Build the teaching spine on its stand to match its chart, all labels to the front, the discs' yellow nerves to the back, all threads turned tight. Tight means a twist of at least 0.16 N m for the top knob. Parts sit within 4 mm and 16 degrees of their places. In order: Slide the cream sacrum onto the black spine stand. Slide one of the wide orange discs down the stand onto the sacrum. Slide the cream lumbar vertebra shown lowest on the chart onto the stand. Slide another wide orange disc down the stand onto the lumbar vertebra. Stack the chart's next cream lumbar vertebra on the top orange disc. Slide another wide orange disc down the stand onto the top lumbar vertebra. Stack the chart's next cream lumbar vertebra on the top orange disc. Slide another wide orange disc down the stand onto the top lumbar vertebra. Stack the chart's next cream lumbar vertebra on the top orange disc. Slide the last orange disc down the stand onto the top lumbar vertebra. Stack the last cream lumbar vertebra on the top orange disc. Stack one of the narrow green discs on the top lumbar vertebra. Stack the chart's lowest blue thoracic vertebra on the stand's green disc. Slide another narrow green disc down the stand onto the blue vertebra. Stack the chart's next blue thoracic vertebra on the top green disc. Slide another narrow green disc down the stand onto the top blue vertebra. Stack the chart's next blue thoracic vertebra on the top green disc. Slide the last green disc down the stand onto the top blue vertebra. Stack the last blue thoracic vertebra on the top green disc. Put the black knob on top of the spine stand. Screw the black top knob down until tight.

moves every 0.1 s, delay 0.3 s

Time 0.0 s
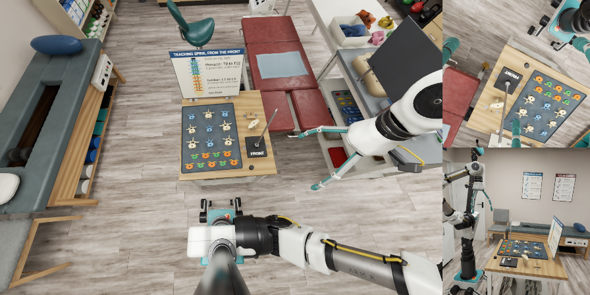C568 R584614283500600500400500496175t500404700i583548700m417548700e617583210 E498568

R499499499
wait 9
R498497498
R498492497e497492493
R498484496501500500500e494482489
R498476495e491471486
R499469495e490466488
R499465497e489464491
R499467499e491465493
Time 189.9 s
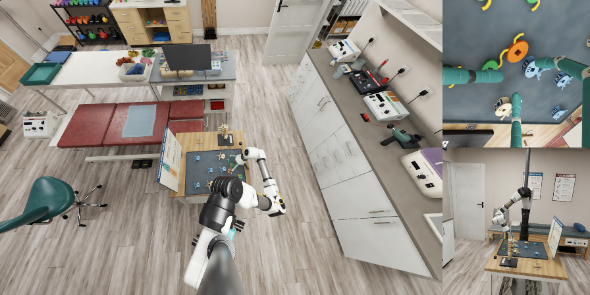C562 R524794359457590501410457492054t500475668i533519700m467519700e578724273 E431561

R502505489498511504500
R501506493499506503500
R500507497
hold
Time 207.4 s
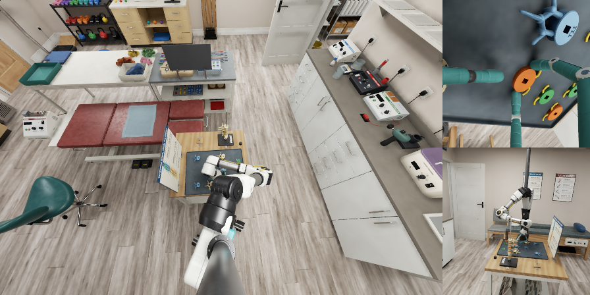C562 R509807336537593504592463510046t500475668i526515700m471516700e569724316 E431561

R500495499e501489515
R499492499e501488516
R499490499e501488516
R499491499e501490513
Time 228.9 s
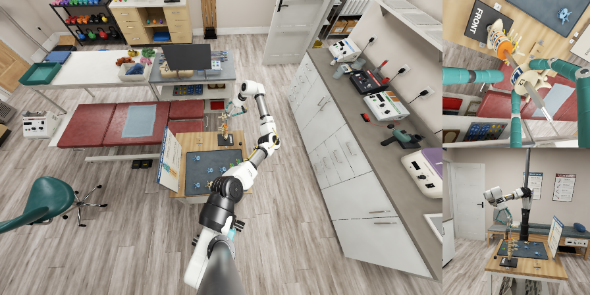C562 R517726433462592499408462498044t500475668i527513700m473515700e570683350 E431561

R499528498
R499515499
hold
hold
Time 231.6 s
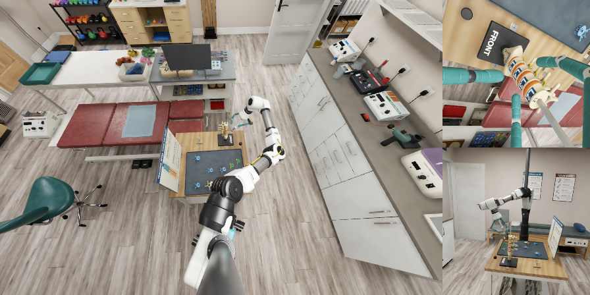C562 R531747423461592500408461498057t500475668i535520700m465520700e578691338 E431561

R510527433499497500500e507533444
R509532435499497500500e502534444
R509534437499497500500e500530443
R509535437499497500500
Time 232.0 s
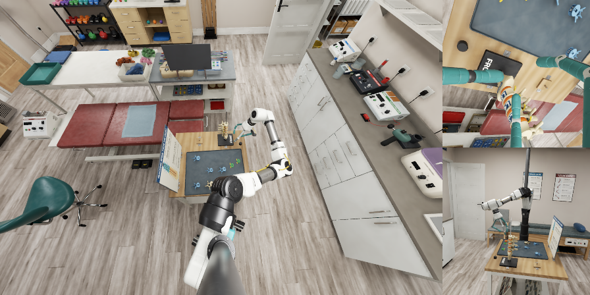C562 R535752402462592500408462497057t500475668i535520700m465520700e587699319 E431561

R509535438499497500500
R509535437499497500500
R509535438499497500500
R510535437500497499500e493510440
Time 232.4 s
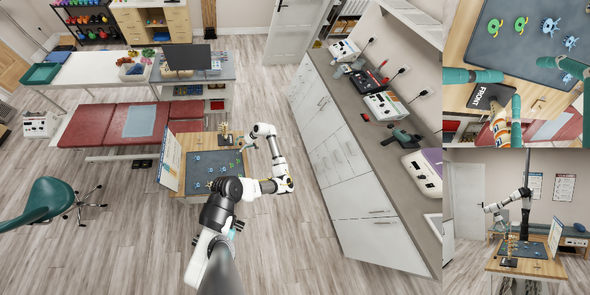C562 R539763381462592498408462494057t500475668i535520700m465520700e589709299 E431561

R510535438500497500500e482519439
R509535437500497500500e478519439
R509535438499497500500e479512441
R509535438499497499500e482503444
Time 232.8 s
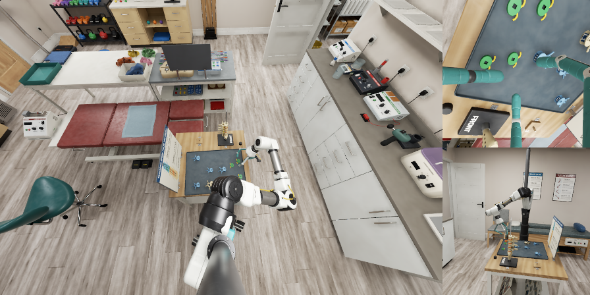C562 R542775362462593497408462491057t500475668i535520700m465520700e589712278 E431561

R509534440499497499500
R508532443
R507527452500498500500
R506521462500498500500
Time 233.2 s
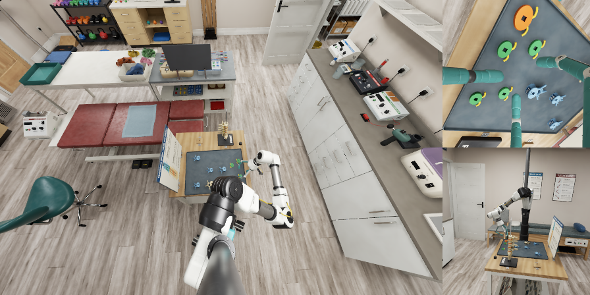C562 R546786342462593496408462489057t500475668i535520700m465520700e582716258 E431561

R503513476
hold
hold
hold
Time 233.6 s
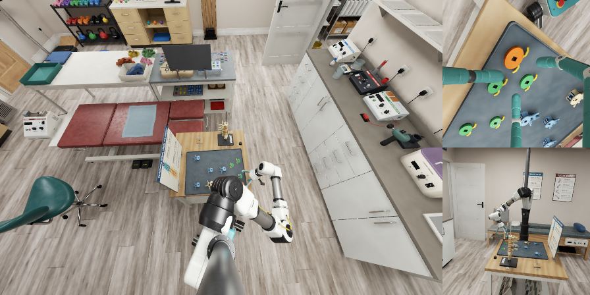C562 R549795328462593495408462486057t500475668i535520700m465520700e577714243 E431561

hold
hold
hold
R499499500
R498499501
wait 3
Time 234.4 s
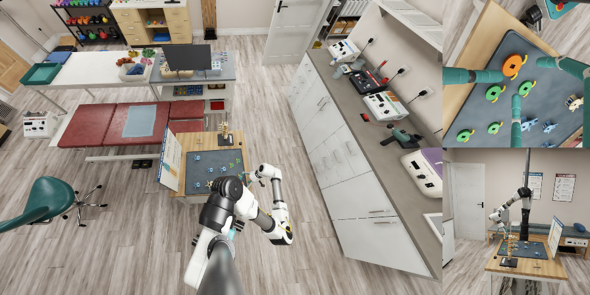C562 R549796326463593494409462486057t500475668i535520700m465520700e576714241 E431561

hold
R502507500
R505515500
R505522501
R504525500
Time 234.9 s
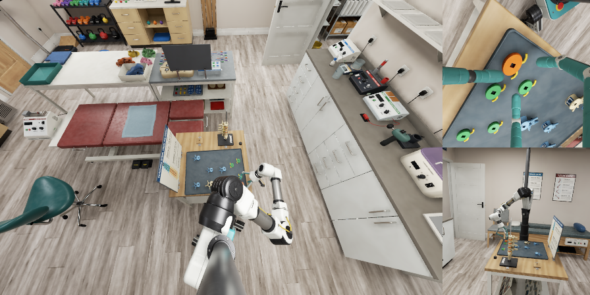C562 R549796326463593494409462486057t500475668i535520700m465520700e576714242 E431561

R501523500
R500519499
R499511500
Re496505502
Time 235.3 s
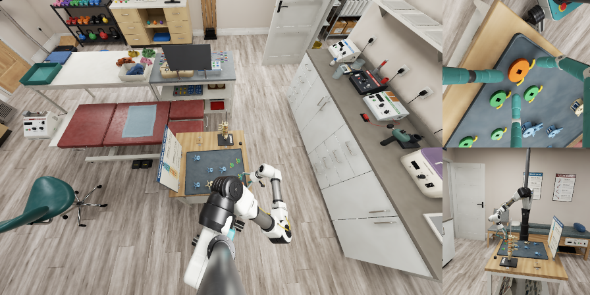C562 R550802327462592494409462486057t500475668i535520700m465520700e576716243 E431561

hold
hold
hold
Ri495497500m505497500
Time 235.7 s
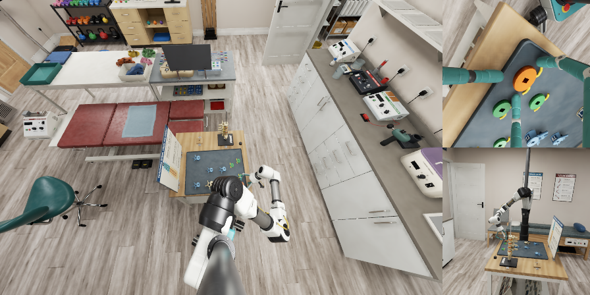C562 R551807327462592494409462486057t500475668i535520700m465520700e574717244 E431561

R499499499
Ri495497500m505497500
Ri495497500m505498500
Ri495497500m505498500
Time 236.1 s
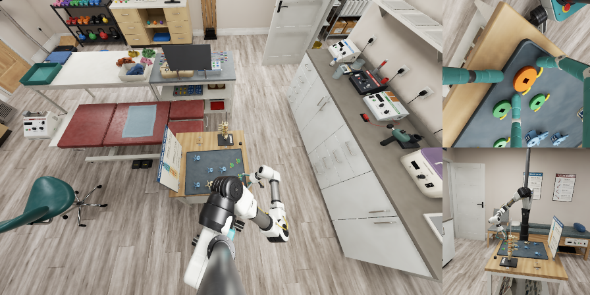C562 R551808327462593494409462486056t500475668i534520700m466519700e574718244 E431561

Ri495497500m505497500
Ri495497499m505497499
Rm506496499
hold
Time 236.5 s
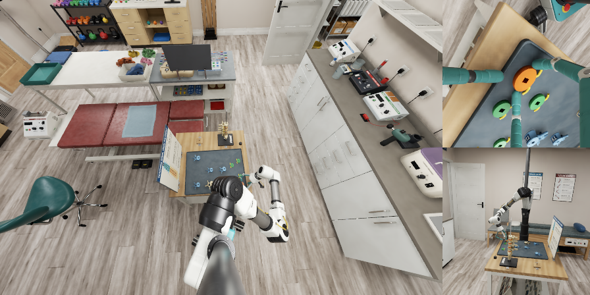C562 R551808326462592494409462486047t500475668i529516700m472516700e574718244 E431561

Rm506497499
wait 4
R499499500
R499498500
R499496500
R499493499
R499491499
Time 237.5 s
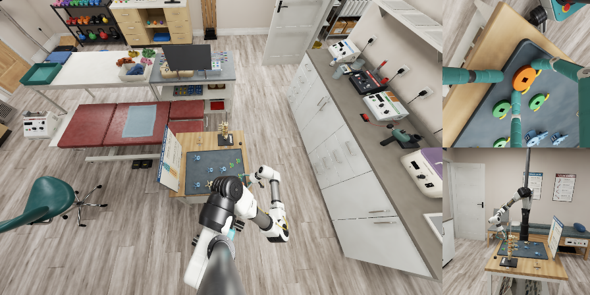C562 R551807327462592494409462486046t500475668i528515700m473515700e574718244 E431561

R499490499
R499492499
hold
hold
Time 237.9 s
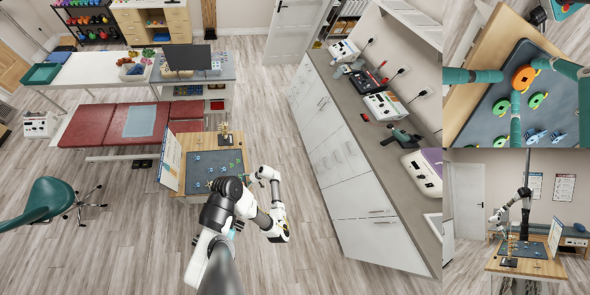C562 R551806326463593494408462486045t500475668i529514700m473514700e574717243 E431561

hold
hold
R498487501
R497474503
R496458511
